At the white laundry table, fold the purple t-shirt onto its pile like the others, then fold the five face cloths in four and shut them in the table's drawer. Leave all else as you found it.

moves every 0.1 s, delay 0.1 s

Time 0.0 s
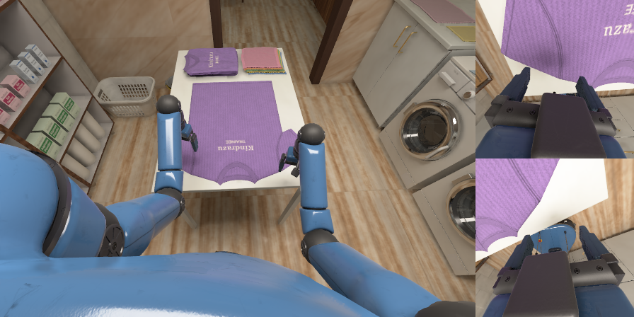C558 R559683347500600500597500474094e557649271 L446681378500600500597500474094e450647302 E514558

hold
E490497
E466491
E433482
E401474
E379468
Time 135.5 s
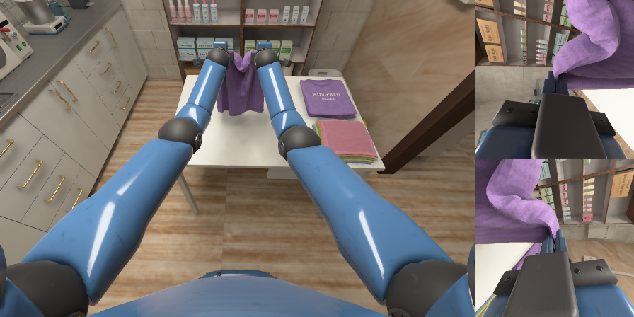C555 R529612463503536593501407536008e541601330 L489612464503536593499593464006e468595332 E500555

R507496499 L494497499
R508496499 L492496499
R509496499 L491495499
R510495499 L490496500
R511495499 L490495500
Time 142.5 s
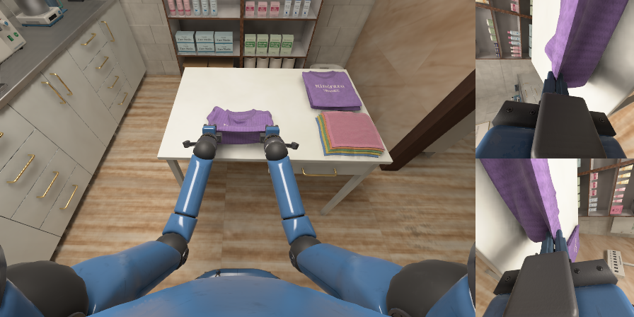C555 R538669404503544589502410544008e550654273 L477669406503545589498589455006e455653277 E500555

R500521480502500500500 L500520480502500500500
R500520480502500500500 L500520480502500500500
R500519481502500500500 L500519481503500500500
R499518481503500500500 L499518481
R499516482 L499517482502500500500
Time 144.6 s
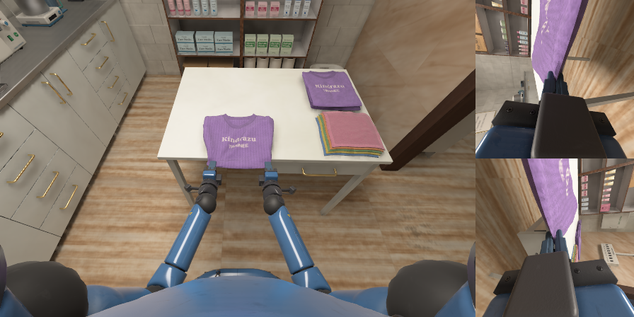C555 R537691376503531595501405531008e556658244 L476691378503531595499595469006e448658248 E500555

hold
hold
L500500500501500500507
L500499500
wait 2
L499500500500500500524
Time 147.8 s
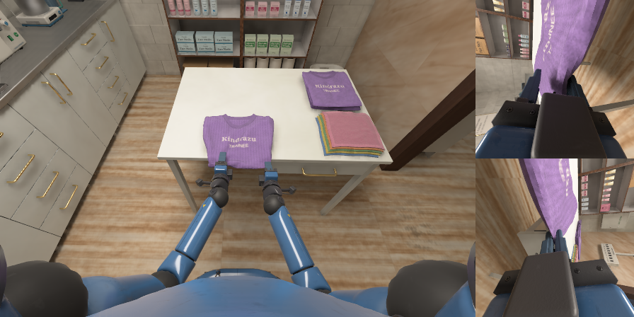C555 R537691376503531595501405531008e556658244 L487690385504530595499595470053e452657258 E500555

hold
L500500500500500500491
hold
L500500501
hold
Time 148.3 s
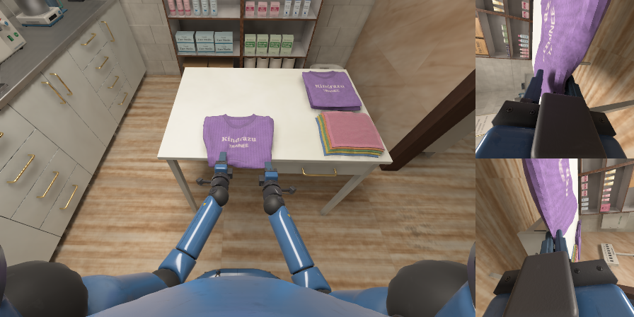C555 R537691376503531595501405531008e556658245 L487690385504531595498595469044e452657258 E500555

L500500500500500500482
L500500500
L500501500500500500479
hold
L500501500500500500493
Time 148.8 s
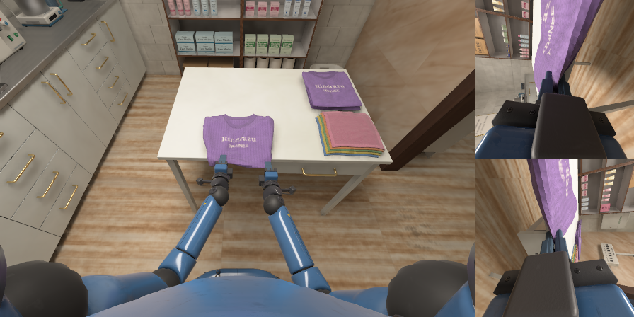C555 R537691376503531595501405531008e556658245 L487691385504531595499595469010e452657258 E500555

L500501500500500500495
L500501501
L500501501
L500501500
hold
hold
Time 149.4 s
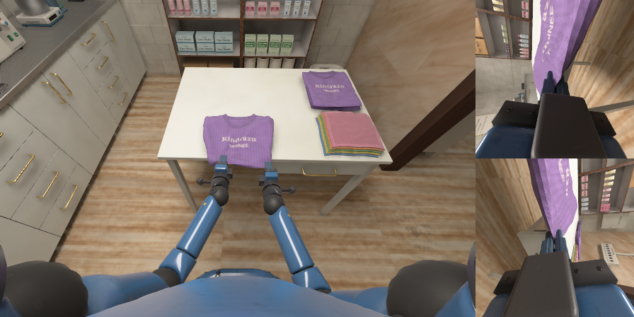C555 R537691376503531595501405531008e556658245 L487691385504531595499595470008e452657258 E500555

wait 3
L500501501
hold
L501500501
hold
hold
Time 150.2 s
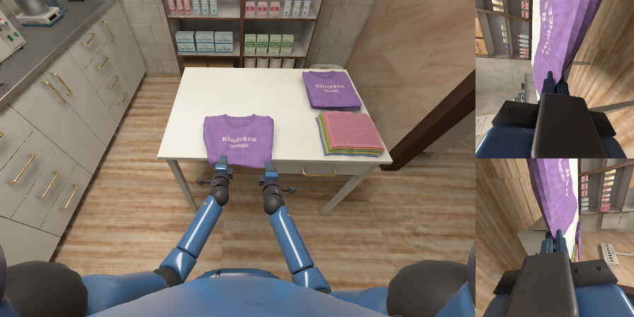C555 R537691376503531595501405531008e556658245 L488691385504531595499595469008e453657259 E500555

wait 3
R500500500500500500510
R500499500500500500505
hold
hold
R500499500500500500524
hold
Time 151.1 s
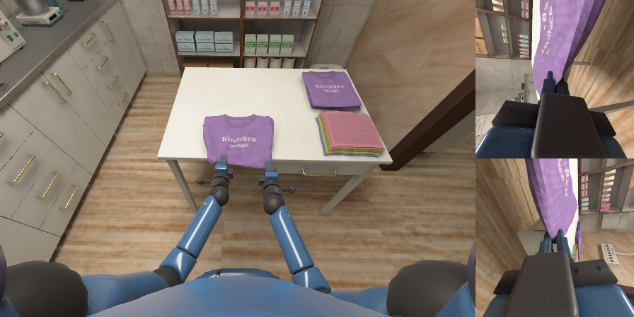C555 R537691376503531595501405531013e556658245 L488691385504531595499595469008e453657259 E500555

R500499500500500500537
R500498500
hold
hold
R500499500
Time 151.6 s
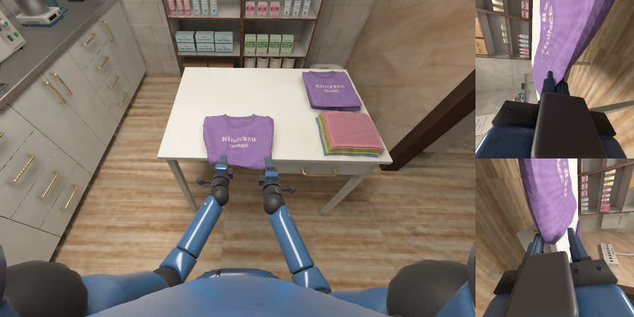C555 R537690376503531595501405531050e556658245 L488691385504531595499595469008e453657259 E500555

hold
R498499500
R496499500
R493499500
R489500500
R486499500501500500503
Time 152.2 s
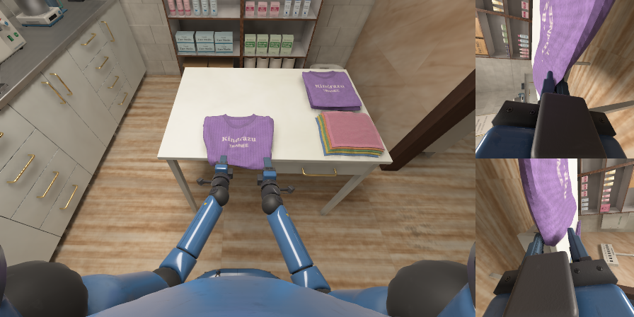C555 R534690376503531595501405531050e556658245 L488691385504531595499595469008e453657259 E500555

R485499501
R485500501500500500500
R486500501
R488500501
R490500501
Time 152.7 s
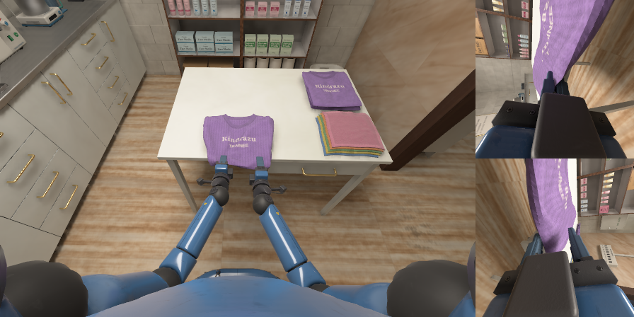C555 R526690377504531595501405531053e555658248 L488691385504531595499595469008e453657259 E500555

R493499503
R496499506
R498500509
R499500512
R499500512
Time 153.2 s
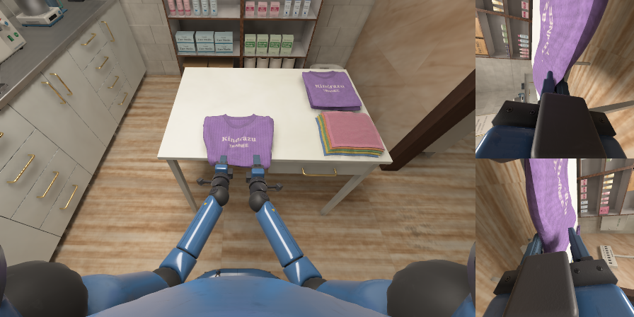C555 R524690381504531595501405531053e553658253 L488691385504531595499595469008e453657259 E500555

R499500510
R500500507
R500499503
hold
hold
R500500500500500500493
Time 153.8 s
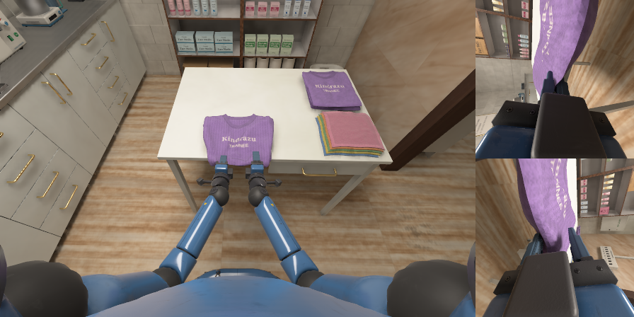C555 R524690384504531595501405531053e552657255 L488691385504531595499595470008e453657259 E500555

hold
hold
hold
R500500500500500500481
R500501500
R500502501500500500490
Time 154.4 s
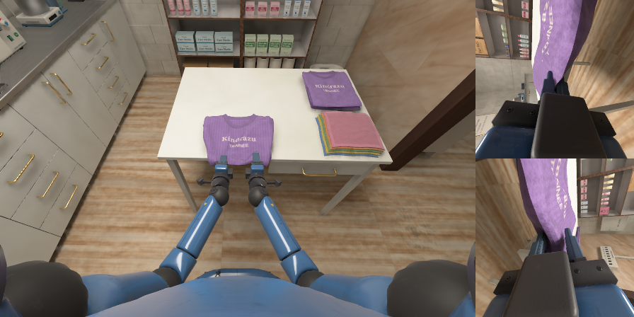C555 R524690384504531595501405531027e552657255 L488691385504531595499595469008e453657259 E500555

R500501501500500500490
R500501500500500500490
R500501500500500500491
R500501500500500500493
R500501501500500500495
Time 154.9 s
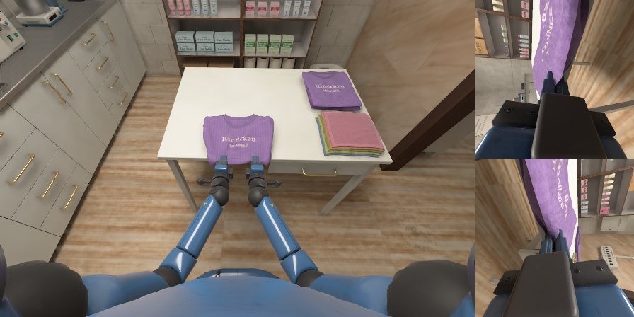C555 R524691384504531595501405531009e552657256 L488691386504531595499595470008e453657259 E500555

R500501501500500500495
hold
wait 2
R500499501 L500499501
R500498501499500500500 L500498501499500500500
R500496502 L500495502498500500500
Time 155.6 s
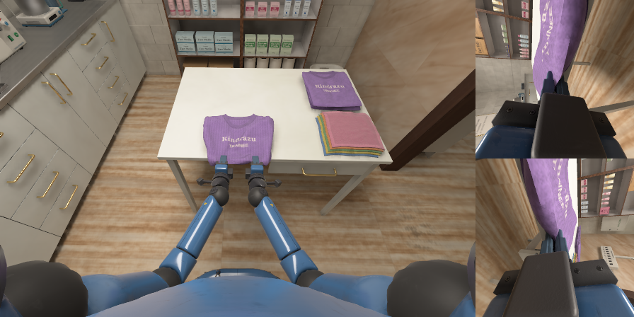C555 R524691384504531595501405531008e552657256 L488691386504531595499595469008e453657259 E500555

R500494503498500500500 L500494503
R501492504498500500500 L500492504498500500500
R501490505498500500500 L500490505498500500500
R500489506498500500500 L500489505498500500500
R500488506497500500500 L500489505498500500500
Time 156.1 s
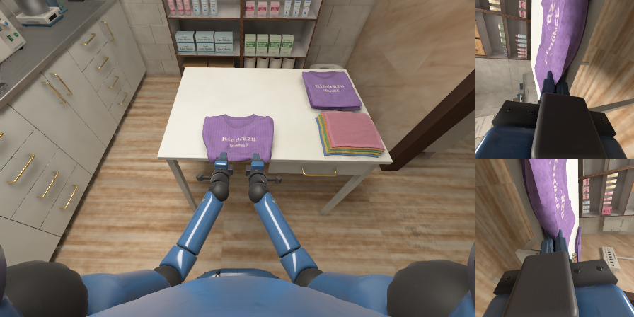C555 R524687386504534594501406534008e551657257 L488687388504534594499594466008e453657260 E500555

R500488505 L501488506497500500500
R500489505498500500500 L501488506
R500488507498500500500 L501488507498500500500
R500487508498500500500 L500488508498500501500
R500486510498500500500 L500486510498500500500
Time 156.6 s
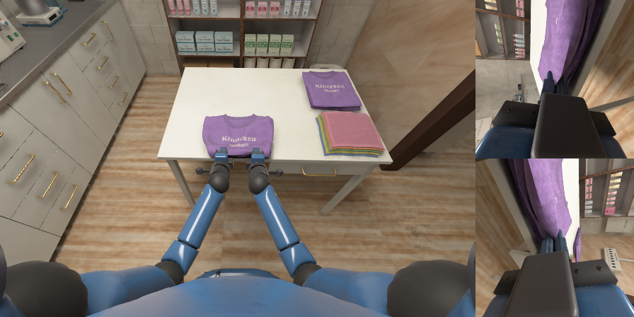C555 R524680390504538592501407538008e550657261 L488681391504538592498592462008e454656264 E500555

R500486511498500500500 L500486511498500500500
R500485513498500500500 L500485513498500500500
R501484514498500500500 L500483515498500500500
R501482516498500500500 L500483515498500500500
R500482517497500500500 L501482516498500500500
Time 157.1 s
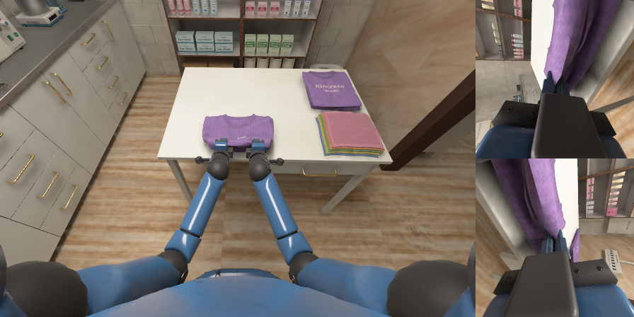C555 R524672396503541591502409541008e548655269 L488672398504541591498591459008e457654272 E500555

R500482518 L501481518498500500500
R501481518498500500500 L500481519498500501500
R501480519498500500500 L500481519498500500500
R500480519498500500500 L500480519498500500500
R500480519 L500480519
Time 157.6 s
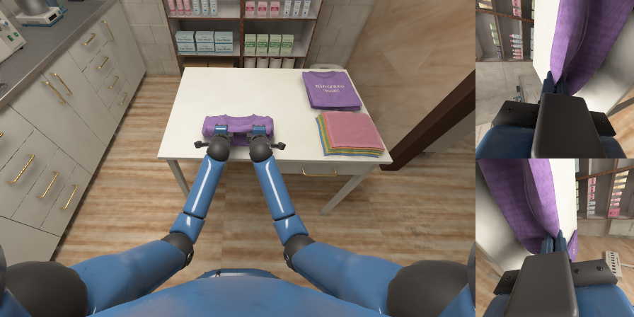C555 R525662407503545589502411545008e545651281 L489662408503545589498589455008e460650283 E500555

R500480519499500500500 L501480519499500500500
R501480519 L500479518499500500500
R501479518499500500500 L500479518499500500500
R500480517 L501480518499500500500
R500480517 L501480517
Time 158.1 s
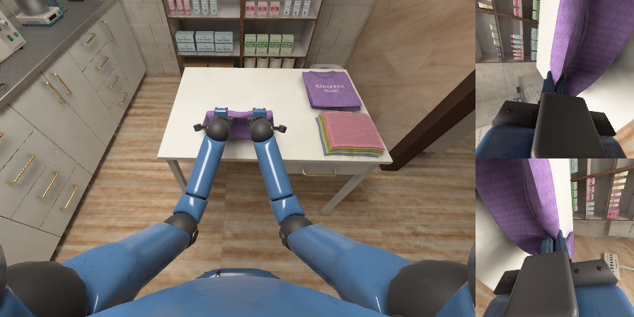C555 R525651417503547588502412547008e543645292 L489651419503546588498589454008e463643295 E500555

R500481517 L500480517
R500480517 L500480517
R501479518 L500479517
R501478518 L500479518
R500478518 L500478519501500500500
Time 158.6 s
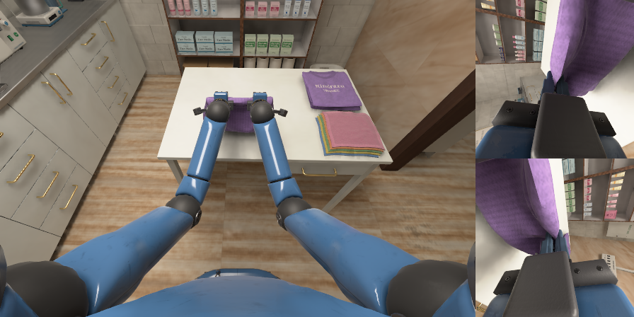C555 R525640427503547588502412547008e542637303 L489640429503547588498588453008e465636305 E500555

R500478518501500500500 L501478519
R501478519 L501478518501500500500
R501478519501500500500 L501477518501500500500
R500477518501500500500 L500477518501500500500
R500477518 L500478518501500500500
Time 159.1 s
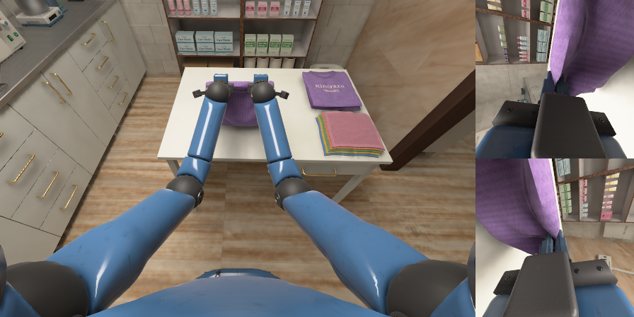C555 R526628438503545589502411545008e540627313 L490628439503545589498589455008e467625315 E500555

R500478517501500500500 L500478517502500500500
R500478517502500500500 L500478517
R501478516 L500479516501500500500
R501479515502500499500 L500479515502500500500
R500480514 L500480514
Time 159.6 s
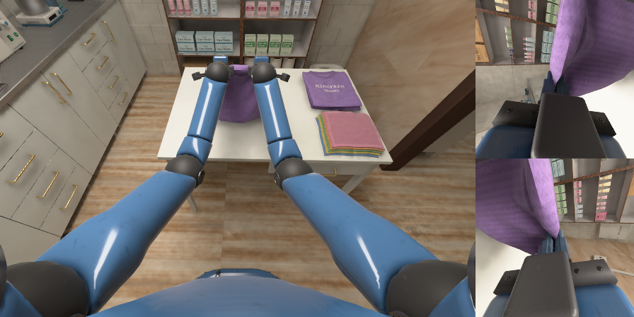C555 R526616448504543590502410543008e540616321 L490617449503543590498590457008e468614323 E500555

R500481513501500500500 L501480513501500500500
R500481512502500500500 L501481512501500500500
R500483511 L500483511502500500500
R500483510502500500500 L500483510
R500482509 L500483509502500500500
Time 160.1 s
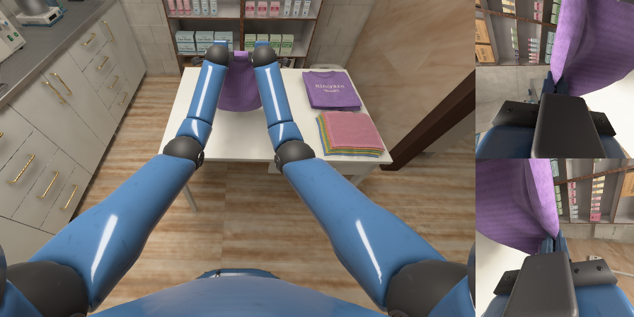C555 R526607455504541591501409541008e539606327 L490607456503541591499591459008e469603329 E500555

R500482508502500500500 L500483508502500500500
R500483508502500500500 L501483508502500500500
R501484507502500500500 L501483507502500500500
R501486506502500500500 L500486506502501501500
R500490504502500500500 L500490504502500501500
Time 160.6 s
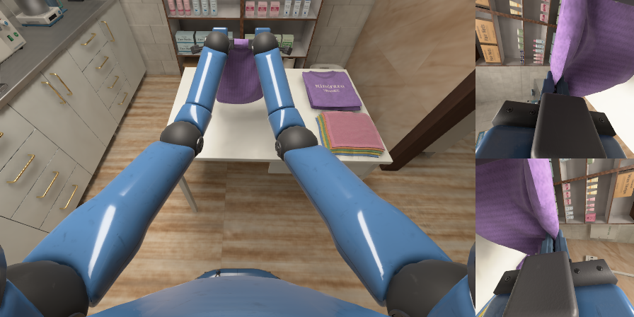C555 R526598460504537593501407537008e539599330 L491598461503537593499593463008e469595332 E500555

R500493502 L500493502502500500500
R500496501 L500496501
R500498500
hold
hold
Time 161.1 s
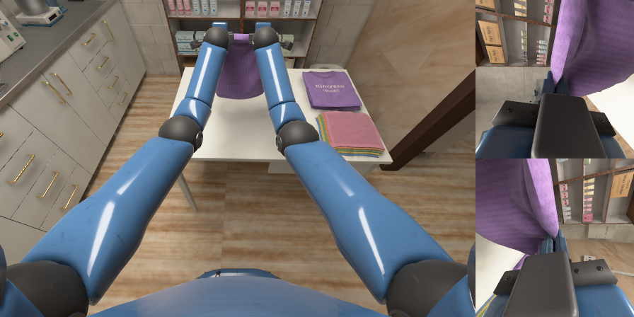C555 R526596461504536593501407536008e539597331 L491596462504536593498593464008e469594332 E500555

hold
hold
L500499498
hold
hold
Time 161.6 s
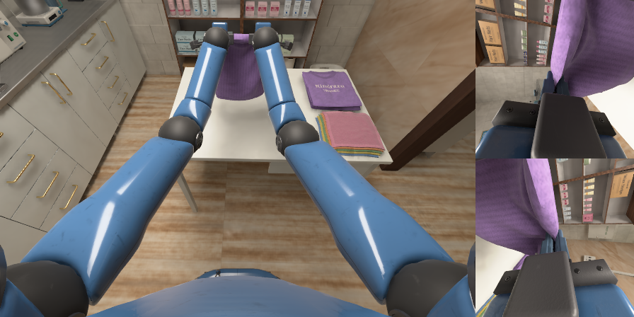C555 R526596461504536593501407536008e539597331 L491596462504536593498593464008e469594332 E500555

hold
hold
B501498500
B503495500
B506493500
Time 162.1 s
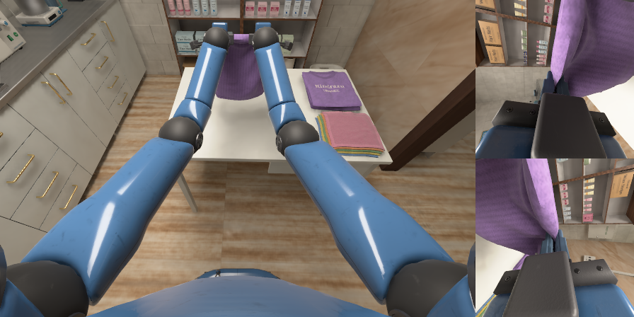C555 R527596461504536593501407536008e540597331 L491596462504536593498593464008e470594332 E500555

B508490500
B509487499
B511484499
B513482500
B515480500
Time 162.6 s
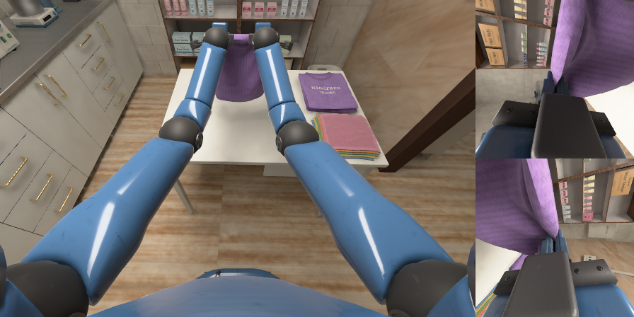C555 R526596461504536593501407536008e539597331 L491596462504536593498593464008e469594332 E500555

B516477499
B518475499
B520473500
B521471499
B522468499
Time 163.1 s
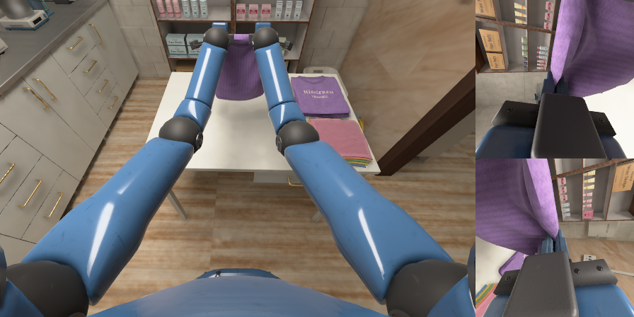C555 R526596461504536593501407536008e539597331 L491596462504536593498593464008e469594332 E500555

B524467499
B525466499
B526464499
B527463499
B528462499
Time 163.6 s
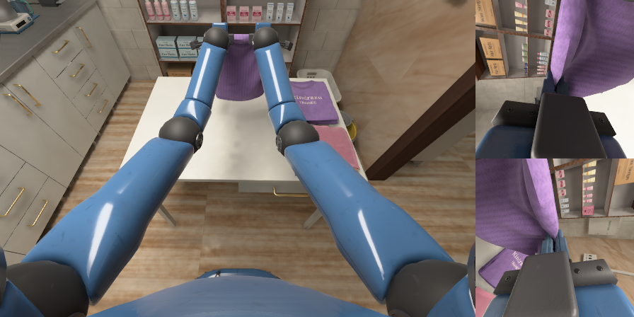C555 R526596461504536593501407536008e539597331 L491596462504536593498593464008e469594332 E500555

B528461499
B528460499
B529460499
B529460499
B529460499
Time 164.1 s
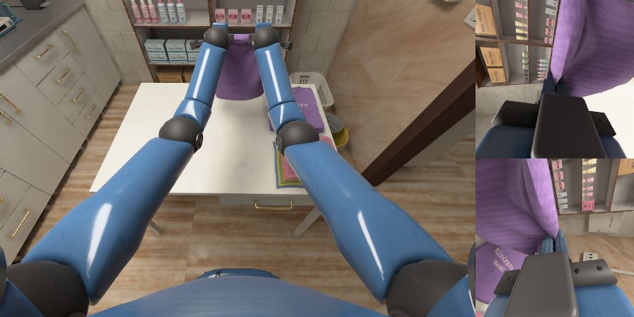C555 R526596461504536593502407536008e539597331 L491596462504536593498593464008e469594332 E500555

B529460499
B529460499
B528461499
B528461499
B527462499
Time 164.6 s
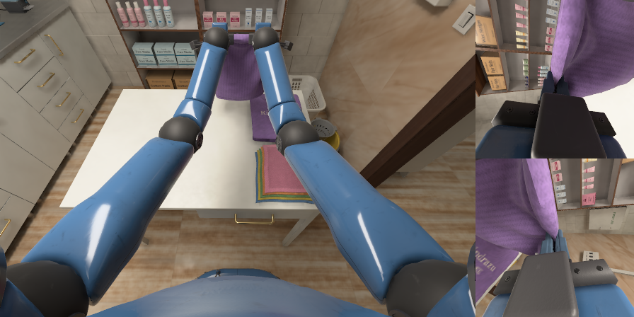C555 R526596461504536593502407536008e539597331 L491596462504536593498593464008e469594332 E500555

B526463499
B525465499
B524467499
B523468499
B522470499
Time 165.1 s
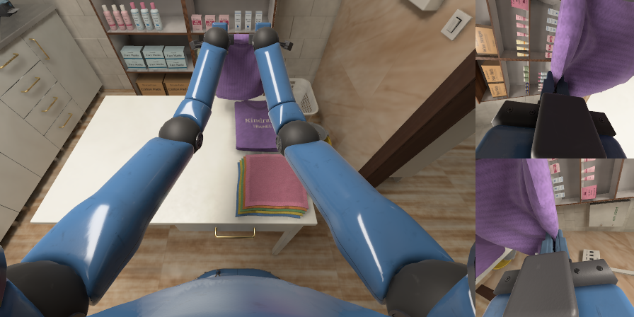C555 R526596461504536593502407536008e539597331 L491596462504536593498593464008e469594332 E500555

B521472500
B519474499
B517476499
B515478499
B514481500
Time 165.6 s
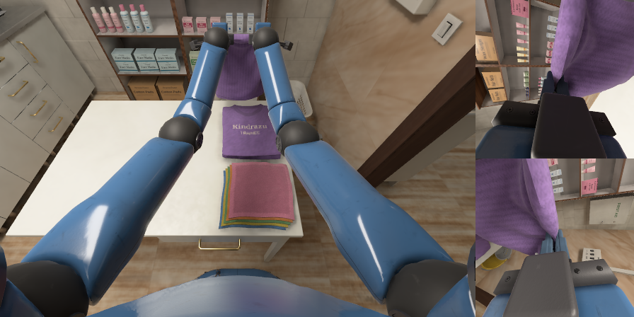C555 R526596461504536593502407536008e539597330 L491596462504536593498593464008e469594332 E500555

B512484500
B510486500
B508488500
B506491500
B504495499
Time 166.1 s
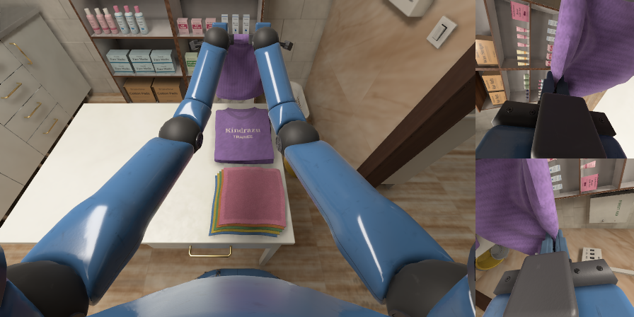C555 R526596461504536593502407536008e539597330 L491596462504536593498593464008e469594332 E500555

hold
hold
hold
hold
hold
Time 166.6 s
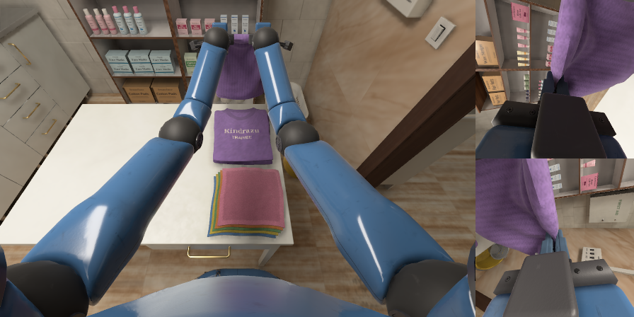C555 R526596461504536593501407536008e539597331 L491596462504536593498593464008e470594332 E500555

hold
hold
hold
hold
hold
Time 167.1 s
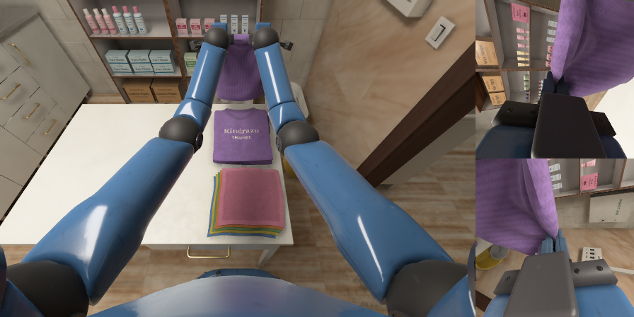C555 R526596461504536593501407536008e539597331 L491596462504536593498593464008e469594332 E500555

hold
hold
hold
hold
hold
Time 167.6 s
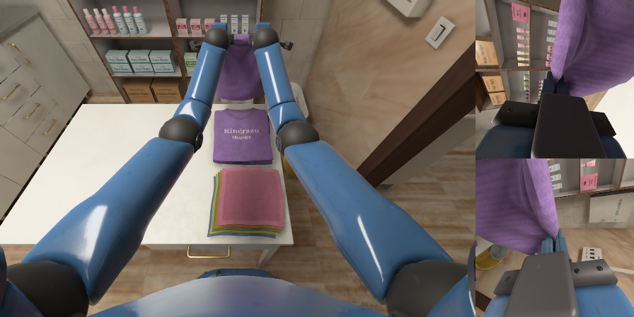C555 R526596461504536593501407536008e539597331 L491596462504536593498593464008e469594332 E500555

hold
hold
hold
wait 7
R500500500 L500500500
R500502501501500500500 L500501501
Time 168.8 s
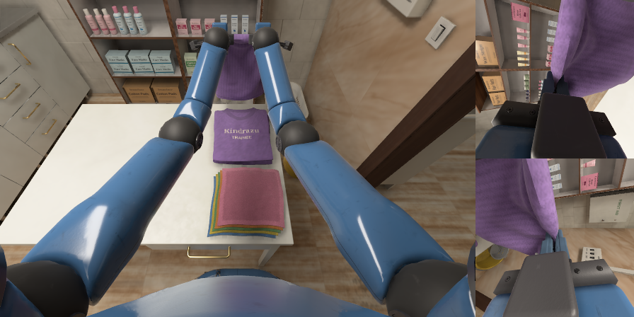C555 R526596461504536593501407536008e539597331 L491596462504536593498593464008e469594332 E500555

R501503502 L500503502
R501505503501499500500 L501505502500499500500
R501506504 L501507503
R502508505500499500500 L502507504501499500500
R502509505500499500500 L501508504
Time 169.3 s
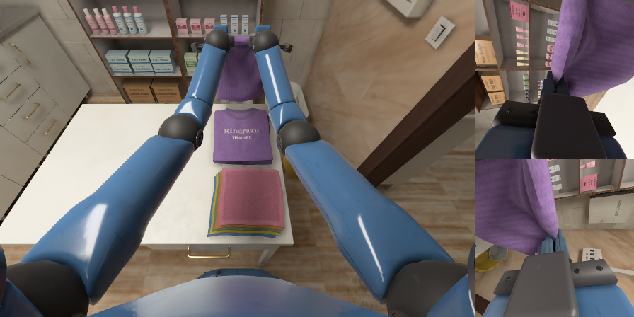C555 R527599463503535594501406535008e540596331 L491599464503536593499593464008e470592333 E500555

R501509505501499500500 L501509504501499500500
R501509504501499500500 L501509504
R501509503 L502509503
R501509502 L501509501
R500509501 L500509500
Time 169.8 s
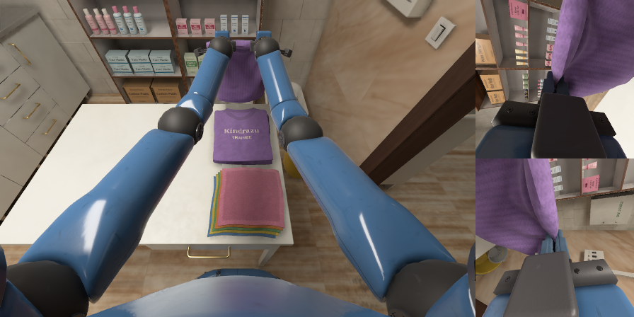C555 R528605465501535594501406535008e540594332 L492605466501535594499594465008e470587334 E500555

R500508500 L500508499
R500507498 L500507498500499500500
R500508496 L500507496
R500508494499500500500 L500508495499500500500
R499507493 L500508494
